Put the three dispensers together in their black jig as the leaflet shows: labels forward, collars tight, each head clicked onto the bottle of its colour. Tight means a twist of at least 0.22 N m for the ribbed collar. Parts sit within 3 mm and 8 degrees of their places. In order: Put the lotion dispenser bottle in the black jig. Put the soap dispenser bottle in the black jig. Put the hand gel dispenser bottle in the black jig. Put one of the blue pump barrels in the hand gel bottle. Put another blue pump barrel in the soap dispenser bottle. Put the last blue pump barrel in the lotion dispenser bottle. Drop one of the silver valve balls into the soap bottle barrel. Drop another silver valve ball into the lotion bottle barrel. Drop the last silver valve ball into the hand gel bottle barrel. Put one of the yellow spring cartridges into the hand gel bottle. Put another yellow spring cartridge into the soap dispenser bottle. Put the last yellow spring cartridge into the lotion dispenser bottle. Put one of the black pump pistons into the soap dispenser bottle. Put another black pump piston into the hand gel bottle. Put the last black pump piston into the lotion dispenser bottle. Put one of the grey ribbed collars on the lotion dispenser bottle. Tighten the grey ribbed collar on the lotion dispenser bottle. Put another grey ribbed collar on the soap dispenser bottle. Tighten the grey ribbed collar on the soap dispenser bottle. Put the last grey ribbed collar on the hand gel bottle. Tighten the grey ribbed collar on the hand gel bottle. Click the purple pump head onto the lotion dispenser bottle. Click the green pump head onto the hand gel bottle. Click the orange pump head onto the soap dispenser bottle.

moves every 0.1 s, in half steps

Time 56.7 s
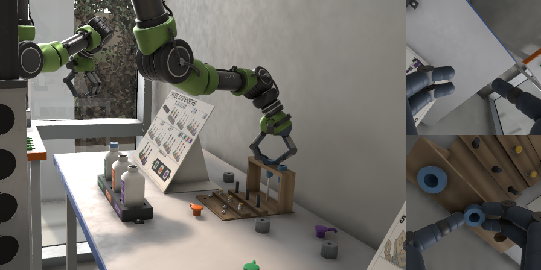C512 R551584579496600501404495526019t500481630i512518631m488516631e476511523 L397553657500600500410500544045t500532630i512469631m488469631e373518576

Rt500508495i500494497m500495497
R500496497t500506497i500495498m500496498
R499488499
R499474499
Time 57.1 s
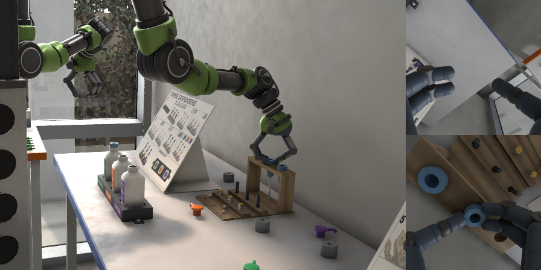C512 R551583579496600501404495526017t500483629i512518631m488516631e475511523 L397553657500600500410500544045t500532630i512469631m488469631e373518576

R499456499
R499438499
R499418499
R500400497
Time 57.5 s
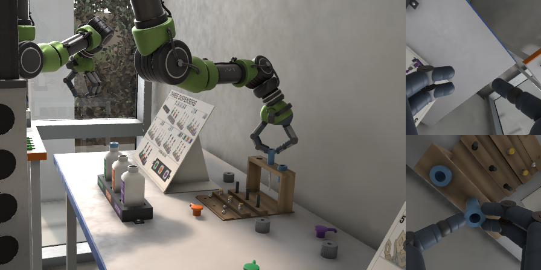C512 R551574579496600502404496526017t500483629i512518631m488516631e474512522 L397553657500600500410500544045t500532630i512469631m488469631e373518576

R499386499499500501500
R496380499i500494498
R480384498499496499500t500506497i500494497m500495497
R460396496498492496500t500507497i500493497m500494497
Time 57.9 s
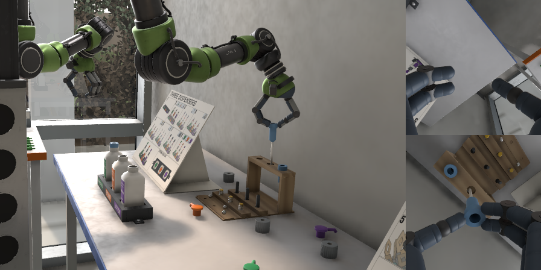C512 R550555579496600501403496526017t500483629i512517631m488516631e475512523 L397553657500600500410500544045t500532630i512469631m488469631e373518576

R435414494498490496500
R416428493498486496500
R396442491498484496500
R384452490497482497500
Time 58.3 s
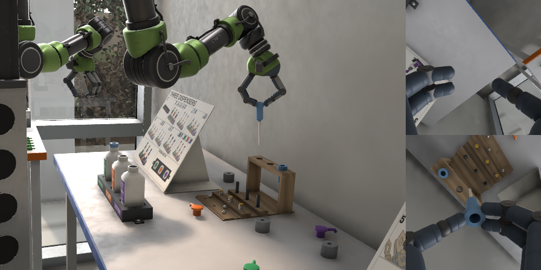C512 R537541578499600500402499518017t500483629i512517631m488516630e468514519 L397553657500600500410500544045t500532630i512469631m488469631e373518576

R374462489499480499500
R368472489499478499500
R364482488500478500500
R361488488499476501500
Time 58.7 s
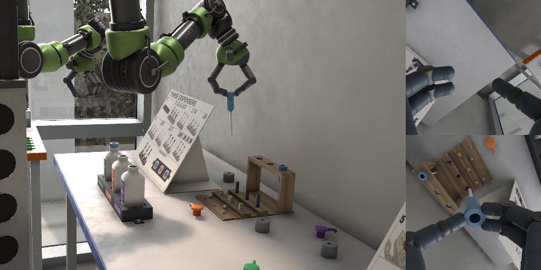C512 R516536577501600500400501506017t500483629i512517631m488516630e458517511 L397553658500600500410500544045t500532630i512469631m488469631e373518576

R360496489499476501500
R360502489499474501500
R361508488499474501500
R361512488500474503500
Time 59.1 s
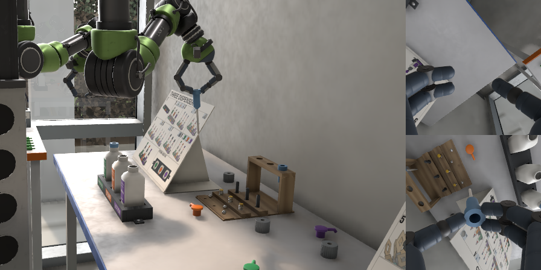C512 R492536575502600499400501491017t500483629i512517631m488516630e451518500 L397553657500600500410500544045t500532630i512469631m488469631e373518576

R362518486500474503500
R365522486500474503500
R369526488500474506500
R376528489500476506500
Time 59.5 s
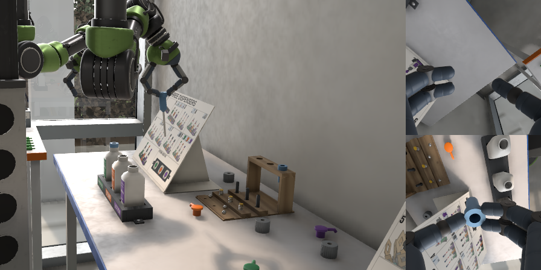C512 R469539573501600499403501476017t500483629i512517631m488516630e450518491 L397553657500600500410500544045t500532630i512469631m488469631e373518576

R386530490499478507500
R398532489499480507500
R413534490499484507500
R432534491499488507500
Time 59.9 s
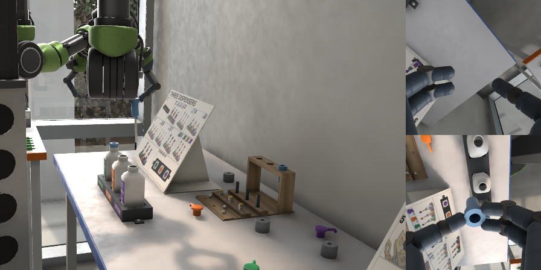C512 R451544572498600499406498465017t500483629i512517631m488516630e453517487 L397553658500600500410500544045t500532630i512469631m488469631e373518576

R457532493499492507500
R479528496
hold
hold
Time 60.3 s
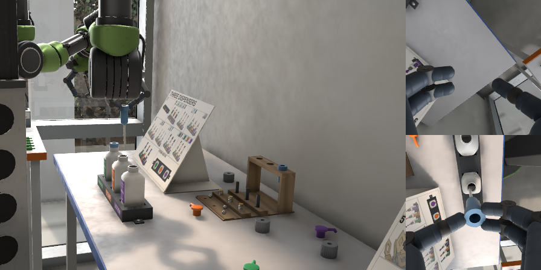C512 R446549571496600498408495462017t500483629i512517631m488516630e454517486 L397553658500600500410500544045t500532630i512469631m488469631e373518576

R499502499
hold
hold
hold
R500514494500500503500
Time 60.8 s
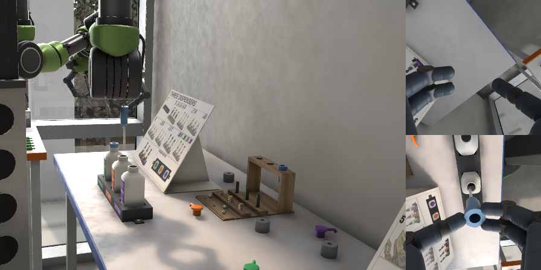C512 R446549571495600498408495462017t500483629i512517631m488516630e454517486 L397553658500600500410500544045t500532630i512469631m488469631e373518576

R500530494499500507500
R500550494
R501562496
R498572496
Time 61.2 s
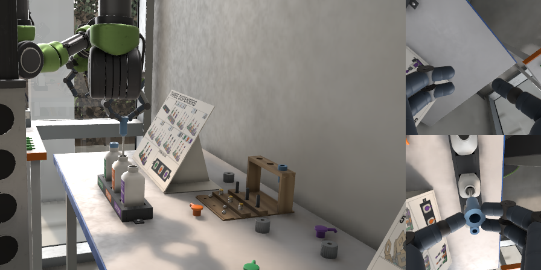C512 R446558571492600497408492462017t500483629i512517631m488516630e454517484 L397553658500600500410500544045t500532630i512469631m488469631e373518576

R500576497
R500570497
R500558497
R500544497
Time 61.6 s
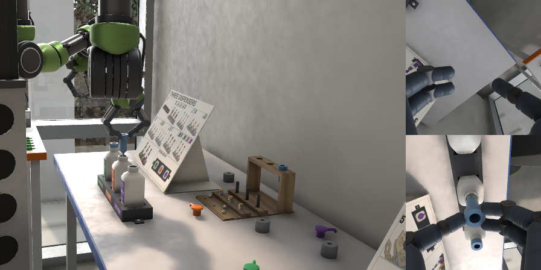C512 R446569571492600497408492462017t500483629i512517631m488516630e454516482 L397553658500600500410500544045t500532630i512469631m488469631e373518576

R500532497m500493496
R499526499
R497526497
R499528499t500505498i500494497m500494496
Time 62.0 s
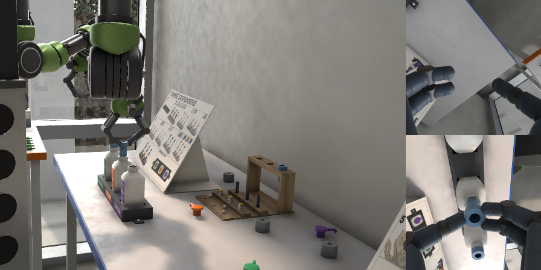C512 R446574571492600497408492462017t500483629i512517631m488516630e455516482 L397553658500600500410500544045t500532630i512469631m488469631e373518576

R500530497t500504499i500495498m500495497
R500530497
R500528497
R499520499
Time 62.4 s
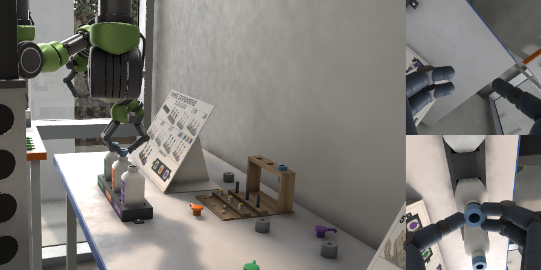C512 R446579571492600497408492462017t500482630i512517630m488516630e455516482 L397553658500600500410500544045t500532630i512469631m488469631e373518576

R499514499
hold
hold
hold
